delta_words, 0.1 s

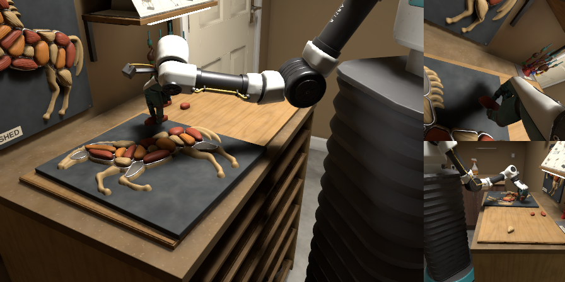R -158 406 892, 0 100 0, -50 0 87, 8, tips 15 30 124, 16 64 125, 7 44 64, -10 41 57, -22 41 52. Base. Camera 471, -1 47 88, 100 1 0

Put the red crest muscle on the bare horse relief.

R up 2 tipaway 0 close 8t501511497i501490497m500501499r500501499l500501499 B500500500
